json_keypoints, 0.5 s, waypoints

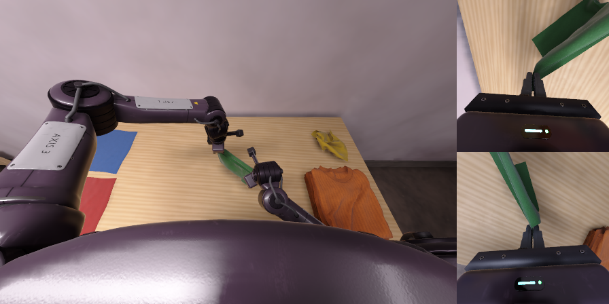R 375 -115 980, 33 -1 -94, 44 -88 16, 3. L 528 39 982, 26 -1 -97, -97 -1 -26, 4. Base. Head 0 58. Camera 124 -1 1590, 53 0 -85, 0 -100 0
{"right": {"points": [335.2, -114.2, 1093.6, 370.1, -105.0, 978.6, 380.1, -125.0, 982.2]}, "left": {"points": [497.2, 40.3, 1097.5, 516.9, 39.1, 978.5, 540.0, 39.2, 984.8]}, "base": [0.0, 0.0, 0.000], "head": [0.000, 1.014]}

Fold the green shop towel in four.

{"right": {"points": [309.8, -71.1, 1048.4, 329.8, -62.0, 929.9, 337.8, -82.2, 931.7]}, "left": {"points": [458.2, 82.4, 1047.1, 476.4, 81.6, 927.8, 501.5, 81.8, 934.4]}, "base": [-0.1, 0.0, 0.000]}
